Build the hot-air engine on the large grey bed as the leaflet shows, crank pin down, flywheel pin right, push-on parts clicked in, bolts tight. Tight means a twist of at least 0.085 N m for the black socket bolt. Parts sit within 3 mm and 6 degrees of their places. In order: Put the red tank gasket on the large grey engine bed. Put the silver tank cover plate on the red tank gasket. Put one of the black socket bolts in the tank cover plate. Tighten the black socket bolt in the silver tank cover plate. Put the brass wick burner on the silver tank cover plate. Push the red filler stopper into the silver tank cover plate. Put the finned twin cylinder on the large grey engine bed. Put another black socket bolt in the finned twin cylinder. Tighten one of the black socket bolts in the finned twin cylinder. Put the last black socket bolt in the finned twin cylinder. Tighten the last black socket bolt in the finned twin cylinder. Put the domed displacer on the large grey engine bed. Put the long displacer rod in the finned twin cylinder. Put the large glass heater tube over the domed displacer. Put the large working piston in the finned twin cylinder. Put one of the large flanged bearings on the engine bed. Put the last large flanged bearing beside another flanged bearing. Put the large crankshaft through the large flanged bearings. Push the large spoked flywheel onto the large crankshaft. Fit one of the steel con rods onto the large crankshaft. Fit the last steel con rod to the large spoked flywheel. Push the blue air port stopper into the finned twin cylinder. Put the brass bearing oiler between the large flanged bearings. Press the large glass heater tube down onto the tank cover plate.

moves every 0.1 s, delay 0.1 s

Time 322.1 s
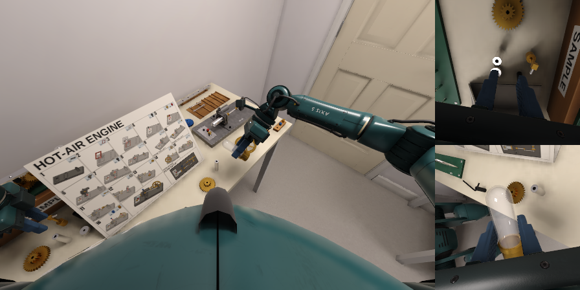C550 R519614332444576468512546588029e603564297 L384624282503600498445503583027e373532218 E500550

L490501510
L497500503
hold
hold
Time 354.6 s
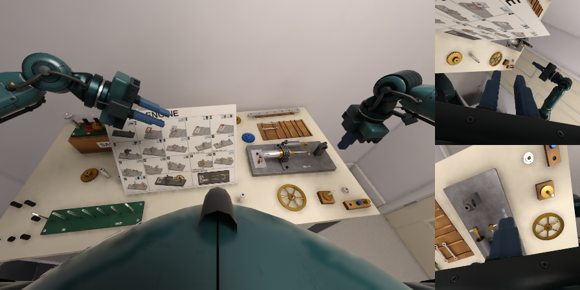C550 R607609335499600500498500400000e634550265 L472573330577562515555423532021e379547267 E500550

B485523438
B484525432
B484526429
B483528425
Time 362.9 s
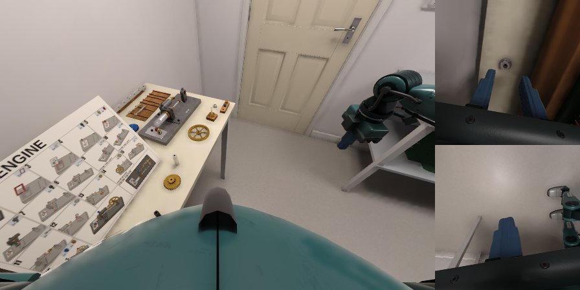C550 R607608335499600500498500400000e634550265 L312628256500600500593500464036e372540224 E500550

hold
hold
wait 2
L501501500
hold
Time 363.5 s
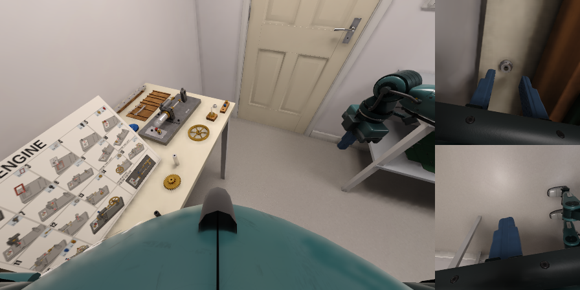C550 R607608335499600500498500400000e634550265 L312630256500600500593500464036e372540225 E500550

hold
hold
L500506500
L500512500
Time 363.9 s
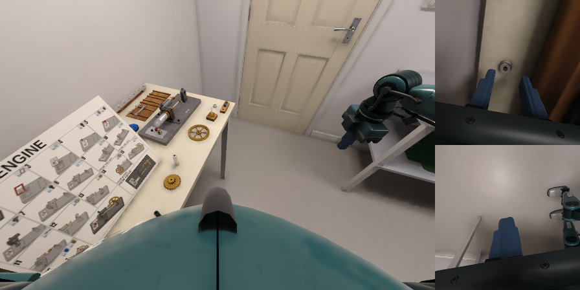C550 R607608335499600500498500400000e634550265 L312630256500600500593500464036e372540225 E500550

L500513500
L500512500
L500511500
L500510500
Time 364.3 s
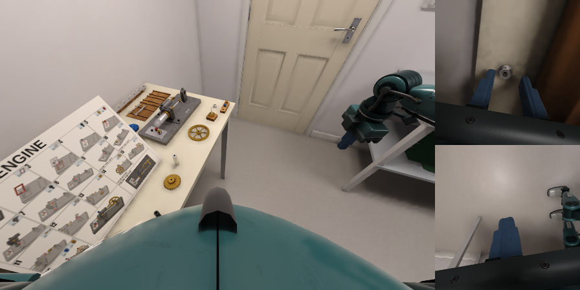C550 R607608335499600500498500400000e634550265 L312636256500600500593500464036e371542230 E500550

L500509500
L500508500
L500505500
hold
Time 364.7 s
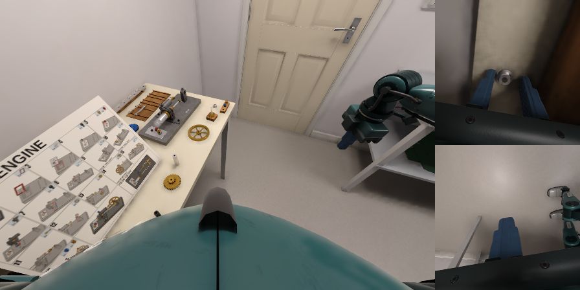C550 R607608335499600500498500400000e634550265 L312639256500600500593500464036e371543234 E500550

hold
L500500500500500500464
hold
hold
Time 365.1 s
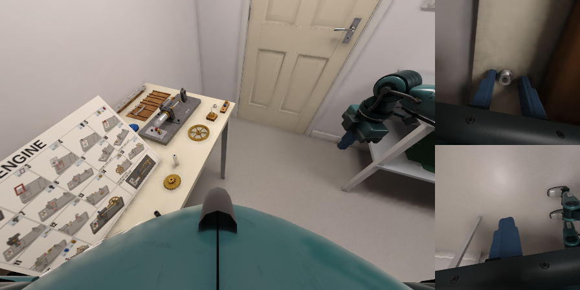C550 R607608335499600500498500400000e634550265 L312640256500600500593500464029e371543234 E500550

hold
hold
hold
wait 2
R491498500501494501538 L500493500
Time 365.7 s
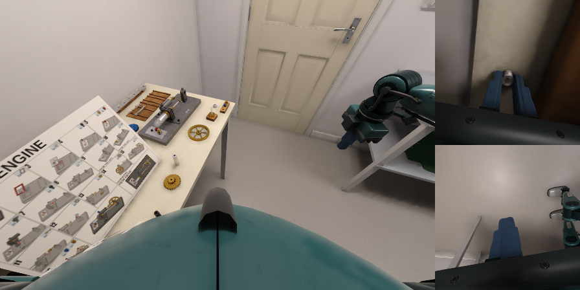C550 R607608335499600500498500400000e634550265 L312640256500600500593500464016e371543235 E500550

R480495500502487503500 L500485500
R467492500504479504500e500500501 L500482500e500491486
R458489500505473505500e497499507 L500482500
R450488500506468506500 L501478500
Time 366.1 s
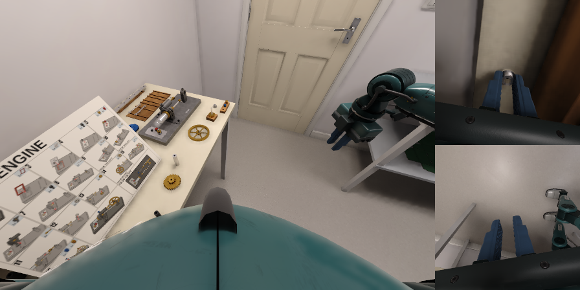C550 R596606335494600504522505403022e633550266 L312634256500600500593500464016e371541230 E500550

R444486500508465506500 L502473500
R442485500510463505500 L503468499
R443485500511464505500 L504465498
R443486500512465504500 L506462498
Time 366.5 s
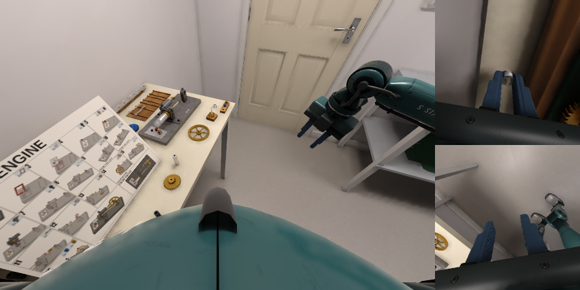C550 R572600335482598511568520429038e631551272 L313621256500600500593500464016e372536221 E500550

R443486500513464504500 L508459498
R443485500514465503500 L510457501501502500500
R443485500516465502500 L513455505501504500500
R443485500517466501500 L519454509501505499500
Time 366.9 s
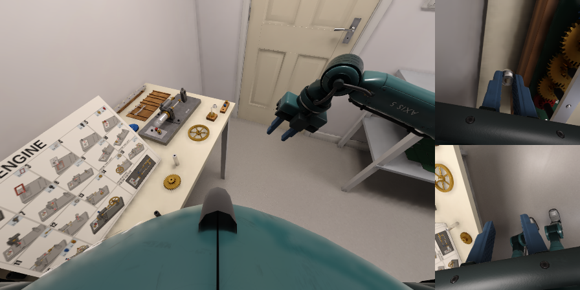C550 R546593335470594518592534481038e624553281 L317602256499600501593501462016e375530212 E500550

R443485500517467501500 L524454513501506499500e507489486
R443485500518467500500 L529457517502507499500e507492487
R443485500520467500500e472497525 L534461520502507499500e506492490
R443484500521468499500 L537466522502507500500e505493492
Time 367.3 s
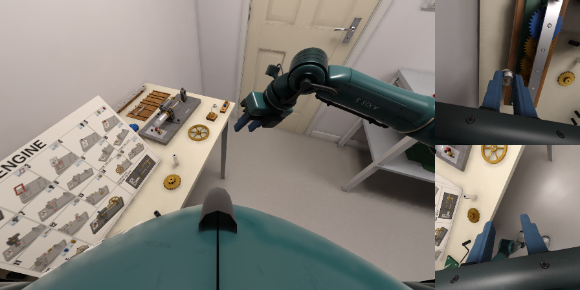C550 R520586335458587524587531538038e613554293 L328581262499600503589502454016e378524205 E500550

R445485500522470498500 L540470524502506500500e503494496
R450486499520474498500 L543474526502506499500e501497499
R457488499518478499500 L545478526501507499500
R469491500514483499500 L547482527502507499500
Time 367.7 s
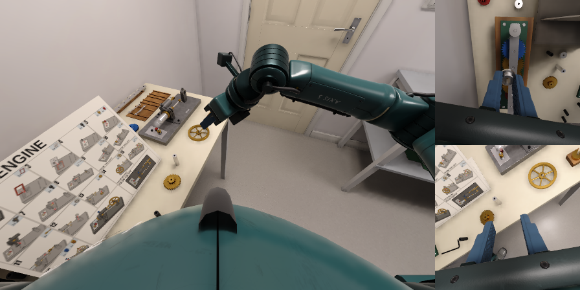C550 R497580334448580530561510578038e599552303 L346568272499600506584504445016e380522202 E500550

R480494501509489499500 L548485528502507499500
R490497500505495500500 L548487528502506499500
R497499500 L547490528502506499500
L548492528501507500500e489510525
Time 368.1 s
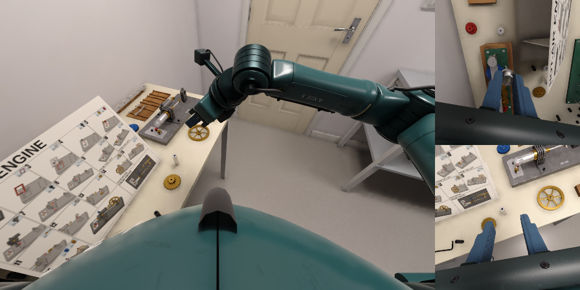C550 R489578334444576532550499587038e592551306 L367562285499600508578506438016e379522206 E500550

L549493528501507500500e488513531
L549495529502506500500e488516536
L548497528502506500500e489520543
L548498528502507500500e491527552
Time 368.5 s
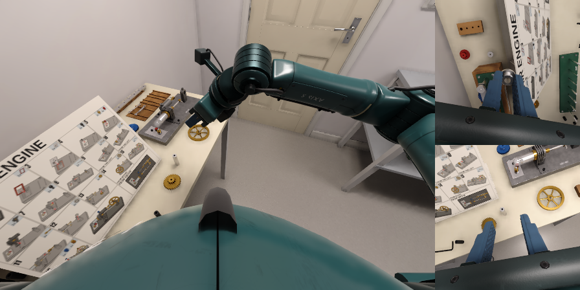C550 R489577334444576532550500587038e592551306 L388559297499599510571508430016e373527220 E500550

L548499528502507500500
L548500529502508501500
L548501529502508501500e510528566
L546502527502509501500e515515557
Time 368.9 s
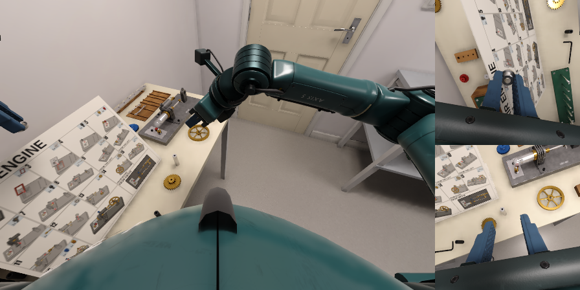C550 R489578334444576532550500587038e592551306 L410558310500599513563511423016e372540246 E500550

L543502524503509501500e516506546
L533502519503508501500e513500532
L523501513502507500500e508495518
L511501506501504500500
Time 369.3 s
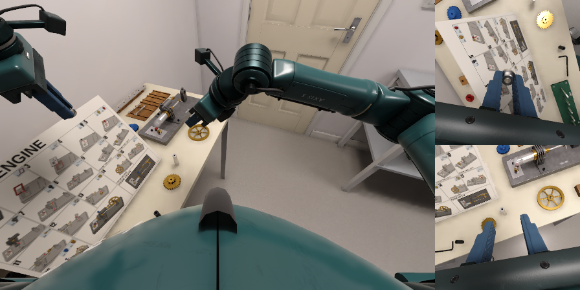C550 R489577334444576532550500587038e592551306 L426559320499599517552515416016e378544267 E500550

L503501502
hold
hold
R500500500
hold
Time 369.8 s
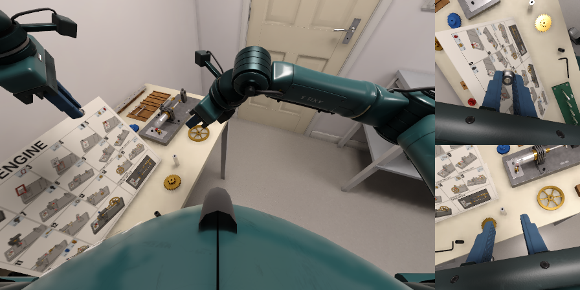C550 R489578334444576532550500587038e592552306 L428560321500598517550515415016e379544269 E500550

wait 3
B501499502
B504496506
B509492513
B513488519
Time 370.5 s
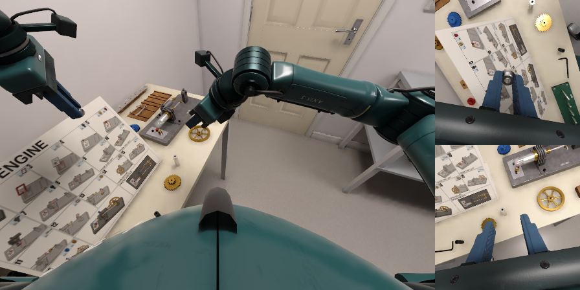C550 R489578334444576532550500587038e593552305 L428560321500598518550515415016e379544270 E500550

L500500501 B517484526
B522481532
B526478538
B529475542
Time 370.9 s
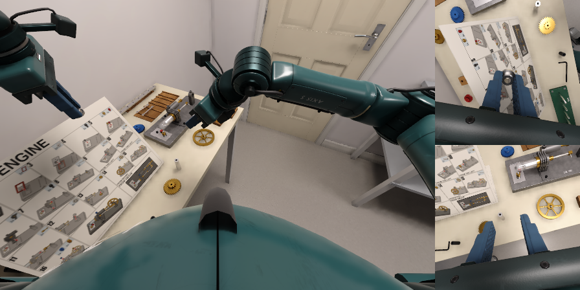C550 R489578334444576533550500587038e592552304 L428560321500598518550515415016e379544270 E500550

B532473547
B535470552
L500500501 B537469554
B539467557
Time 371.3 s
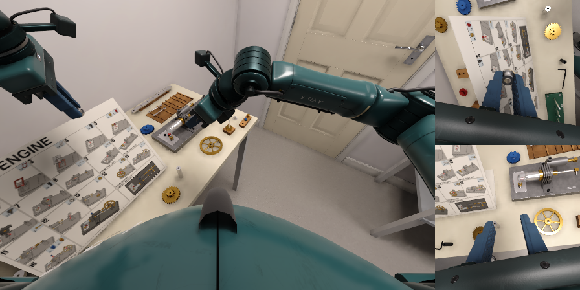C550 R489578334444576532550500587038e592552302 L428560321500598518550515415016e378544270 E500550

B541466559
B542465560
B542465560
B541466561
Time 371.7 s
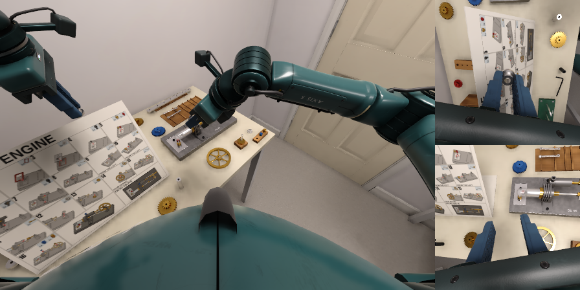C550 R489578334444576532550500587038e592551302 L428560321500598518550515415016e378544270 E500550

B541466560
B540467558
B538468555
B536470553
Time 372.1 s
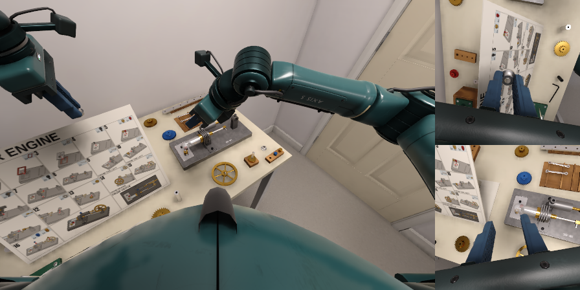C550 R489578334444576532550500587038e592551302 L428560321500598518550515415016e378544270 E500550

B533472549
B529475543
B526477539
B522480534
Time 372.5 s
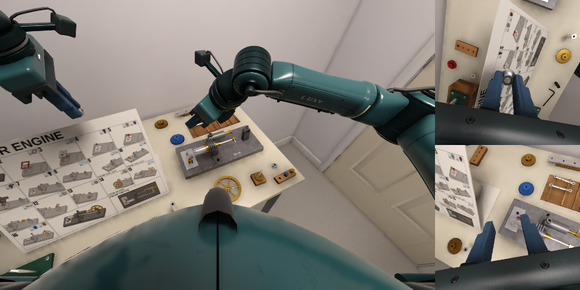C550 R489578334444576532550500587038e592551303 L428560321500598517550515415016e378544269 E500550

B519483528
B515487521
B510491515
B505495509
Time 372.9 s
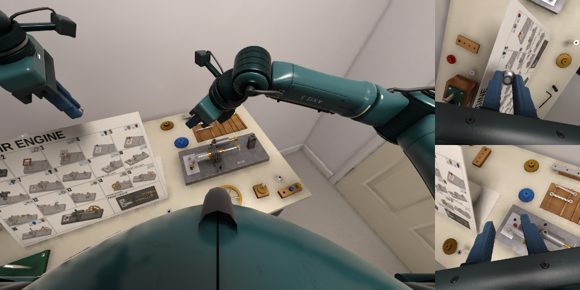C550 R489578334444576532550500587038e592551305 L428560321500598517550515415016e379544269 E500550

hold
hold
hold
hold
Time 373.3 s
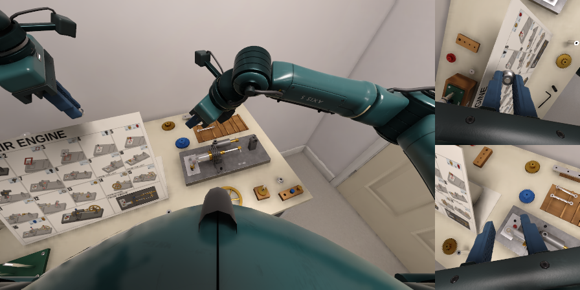C550 R489578334444576532550500587038e592552306 L428560321500598517550515415016e379544269 E500550

L511503503497498495500e503500506
L523507506492495490500e506497512
L535513510487491486500e509497517
L545519514484489482500e515504524
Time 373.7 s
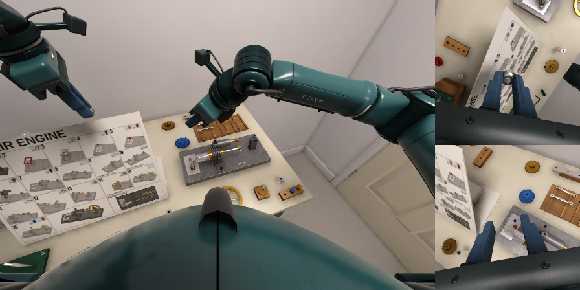C550 R489578334444576532550500587038e592552306 L435562323509599509556503417016e381544272 E500550

L553523516481488479500e520515528
L557524517478487478500
L557523517476487479500
L556522517476488480500
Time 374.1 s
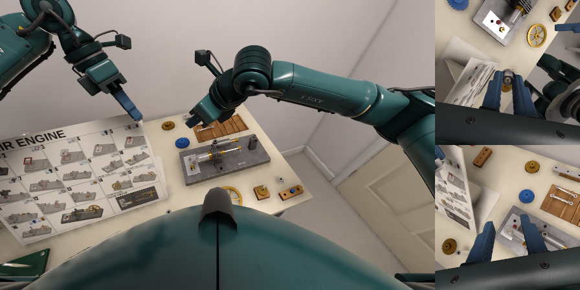C550 R489578334444576532550500587038e592551306 L458572330540590484564460434016e389548284 E500550

L553520517477490482500
L547518515479492485500
L537514511485494490500
L525509507491496494500
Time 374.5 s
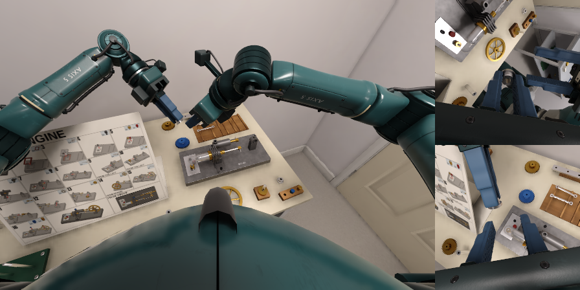C550 R489578334444576532550500587038e592551306 L480580337563568463557427463016e404559295 E500550

L513504503
hold
L500500500500500500500
hold
R500501500
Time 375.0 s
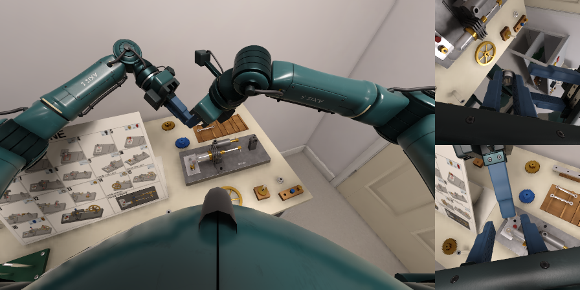C550 R489578334444576532550500587038e592551306 L485582338567564462555423468016e409562297 E500550

R500507502
R499513504500501499500
R498514505
R496511505
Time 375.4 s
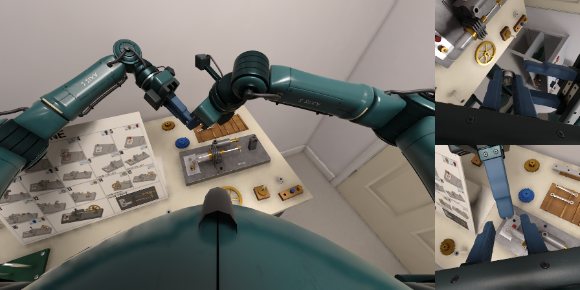C550 R489581335445577533550500586038e592553306 L485582338566564461555423468016e409562297 E500550

R494509504
R494508503
R497505502
hold
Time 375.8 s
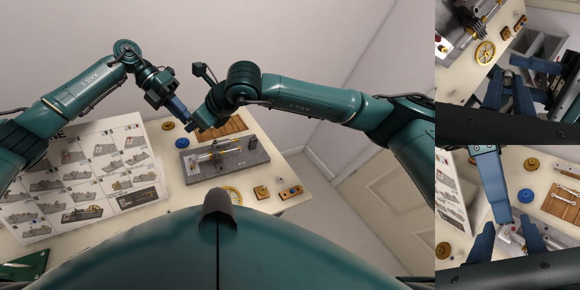C550 R487586337445577533551499586038e590555306 L485582338566564461555423468016e409562297 E500550

R500500500
hold
R500500500500501500462
hold
hold
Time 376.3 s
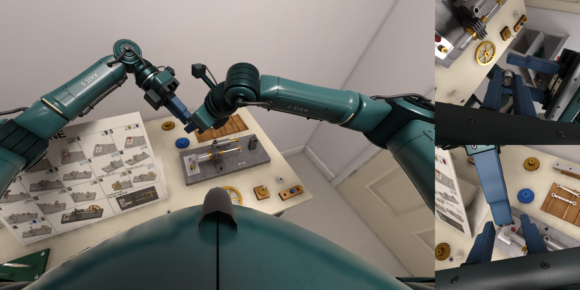C550 R487586337445577533551499586035e590555306 L485582338566564461555423468016e409562297 E500550

hold
hold
hold
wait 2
L500500500500500500512
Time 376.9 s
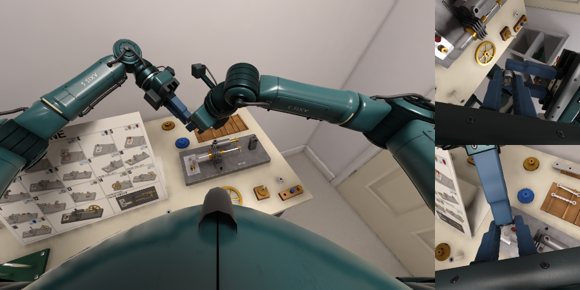C550 R487586337445577533551499586022e590555306 L485582338567564461555423468016e409562297 E500550

hold
hold
hold
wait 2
L495495503
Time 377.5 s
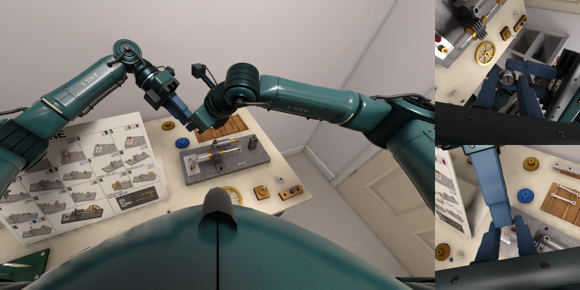C550 R487586337445577533551499586022e590555306 L485582338567564461555423468028e409562297 E500550

L490490506
L486487508
R501501500 L485486509
R510507501497503498500 L487486508
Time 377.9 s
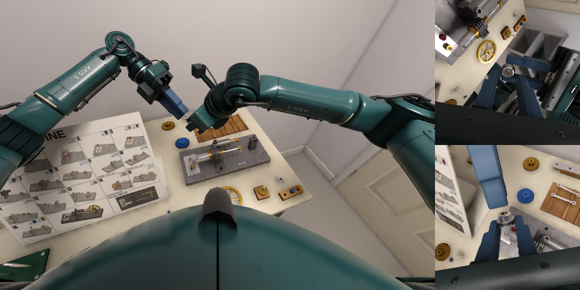C550 R487586337445577533551499586022e590555306 L480578341567564462555423468028e408560298 E500550

R522515503493506497500 L491490506
R535524505490510495500 L495495503
R545531506488514493500 L499499501
R550535506487516491500
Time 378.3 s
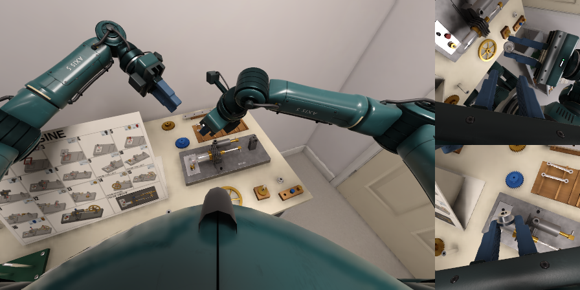C550 R499594339454584530561505579022e594556304 L477574343567564461555423468028e408557299 E500550

R553536506486517490500
R553536507487518490500
R554536507489518490500
R552534506490518490500
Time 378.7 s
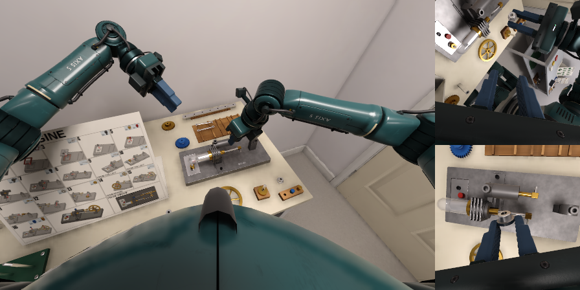C550 R522610342474594522581509558022e603558299 L477574343567564461555423468028e408557299 E500550

R549533506491518490500
R540526505494514491500
R529519505496510493500
R514511509498506496500
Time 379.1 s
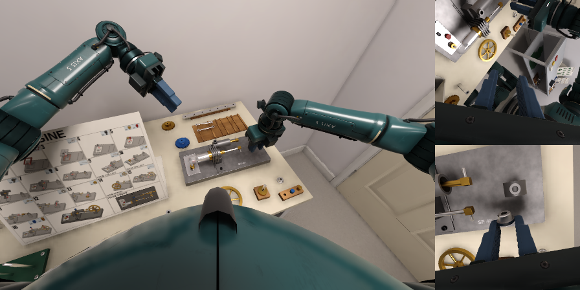C550 R542623344492599514593502536022e607560295 L477574343567564461555423468028e408557299 E500550

R503504511
R499500508500501499500
hold
hold
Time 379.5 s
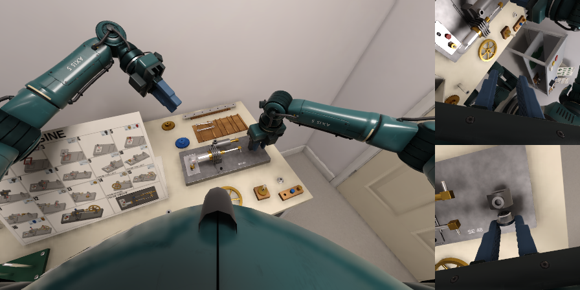C550 R544625348496599513595500532022e606561296 L477574343567564461555423468028e408557299 E500550

hold
R498500503
R497501506500501501500
R497500506
R498500504
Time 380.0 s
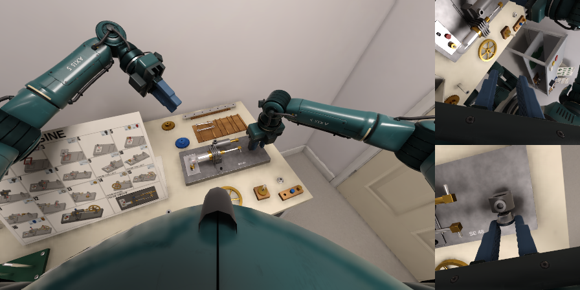C550 R543626349495599513595500532022e605561297 L477574343567564461555423468028e408557299 E500550

R499501502
R500502501
R500502501499500499500
R499501501497500499500
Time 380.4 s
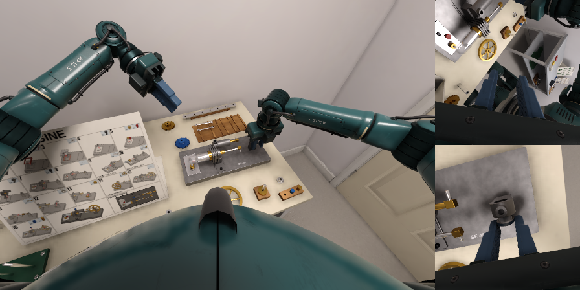C550 R543626350495599513595501531022e604561298 L477574343567564461555423468028e408557299 E500550

R499500501495500498500
R500500501494500498500
R500500501493500498500
R499499501493500498500
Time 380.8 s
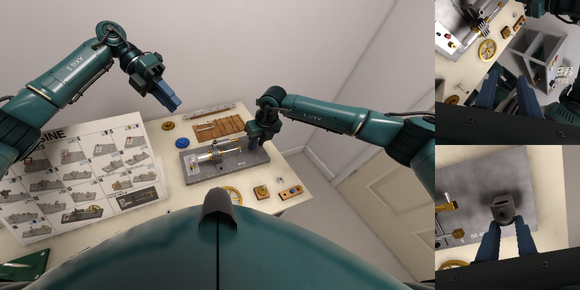C550 R543626351498600507595500531022e601561300 L477574343567564461555423468028e408557299 E500550

hold
hold
R500499500
hold
hold
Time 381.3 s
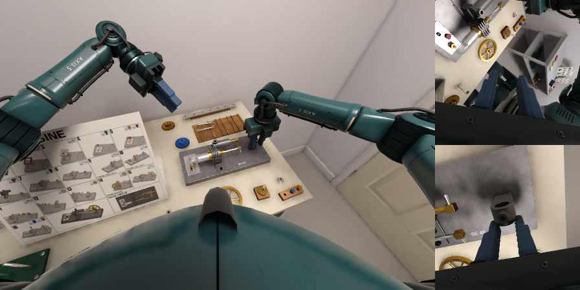C550 R542625351499600500595500531022e598560301 L477574343567564461555423468028e408557299 E500550

hold
R499500502
R499500503
R499500502
hold
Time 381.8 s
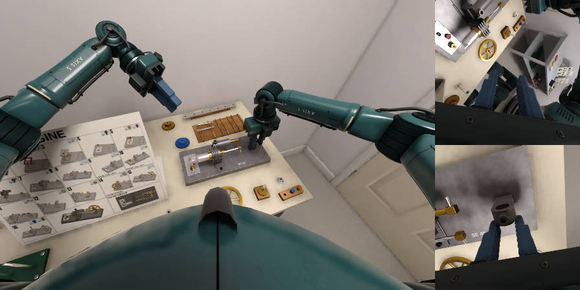C550 R542625352499600500595501531022e597560302 L477574343567564461555423468028e408557299 E500550

hold
R500500501500500500510
hold
R500500500
hold
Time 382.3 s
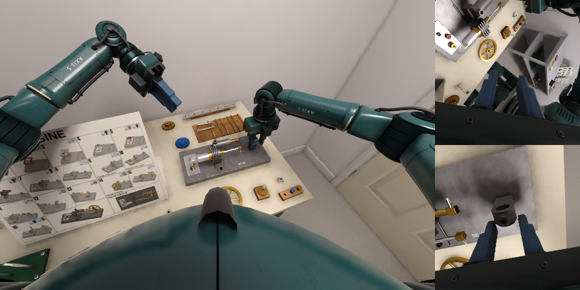C550 R542625352499600500595500531032e597560302 L477574343567564461555423468028e408557299 E500550

hold
hold
R500490499
R501480498
R502475496
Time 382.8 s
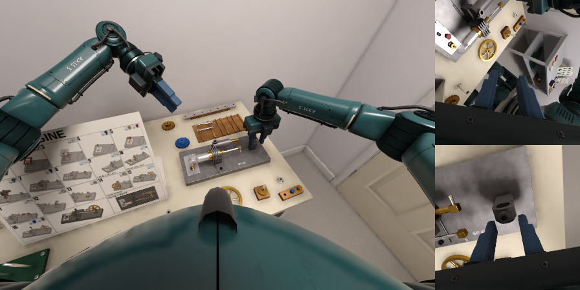C550 R542622352499600500595500531032e597559302 L477574343567564461555423468028e408557299 E500550

R505479493
R514494483499499500500
R522512471499499500506
R528521464500499500500
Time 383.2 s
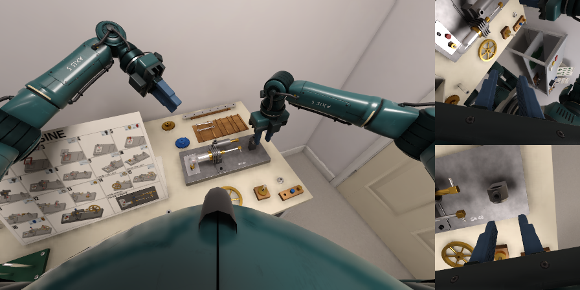C550 R547617346499600500595501532032e603556300 L477574343567564461555423468028e408557299 E500550

R530522461
R528521463500499500500
R525519467
R519515475499499499500
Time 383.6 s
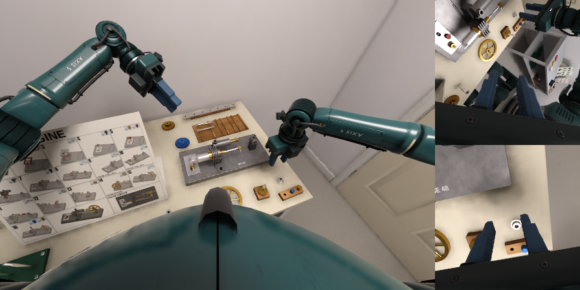C550 R559626329499600501594500533038e617559287 L477574343567564461555423468028e408557299 E500550

R513510483
R507505491
hold
hold
